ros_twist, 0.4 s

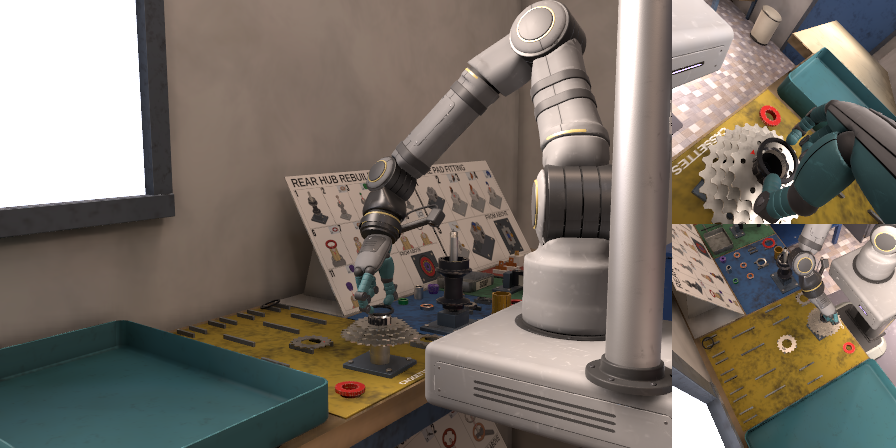R 319 81 887, -14 -2 -99, -9 100 -1, 23, tips 14 16 90, 14 65 92, 6 38 52. Camera -255 859 1147, 64 -76 -13, -77 -64 -1

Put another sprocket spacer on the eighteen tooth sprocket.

twist: {linear: {x: 0.000, y: -0.003, z: -0.025}, angular: {x: 0.10, y: 0.06, z: -0.01}}
gripper: {position: 0.008}
thumb: {thumb_x: 0.000, thumb_y: 0.000, thumb_z: 0.000}
index: {index_x: 0.000, index_y: 0.000, index_z: 0.000}
middle: {middle_x: 0.000, middle_y: 0.000, middle_z: 0.000}
